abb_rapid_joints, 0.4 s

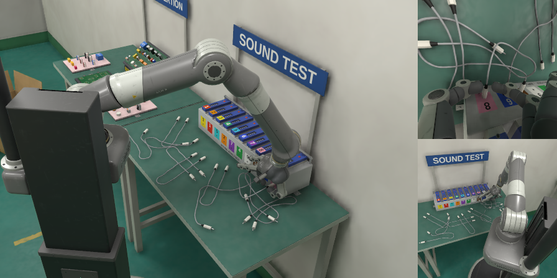R joints 80 64 5 83 11 47 -153, 287 -557 845, 31 15 -94, 67 67 32, 16, tips 0 -21 158, 30 125 157, 0 18 160, -30 124 157. Torso joints 888. Base. Camera -973 -443 1912, 82 7 -57, 9 -100 1
MoveAbsJ [80.3,63.7,5.2,83.0,10.9,47.1,-152.6], vmax, fine, tool0;
g_MoveTo 15.5;
Set_thumb [0.0,-20.6,157.9];
Set_index [30.3,124.5,157.2];
Set_middle [0.0,18.3,160.1];
Set_ring [-30.3,123.6,157.4];
Set_torso [888.4];
Set_base [0.0,0.0,0.0];

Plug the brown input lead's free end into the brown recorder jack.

MoveAbsJ [80.7,61.8,5.4,85.2,11.0,46.7,-152.8], vmax, fine, tool0;
g_MoveTo 16.1;
Set_thumb [0.0,-21.2,158.7];
Set_index [30.3,124.6,157.1];
Set_middle [0.0,18.1,159.7];
Set_ring [-30.3,124.6,156.6];
Set_base [0.2,0.0,0.0];
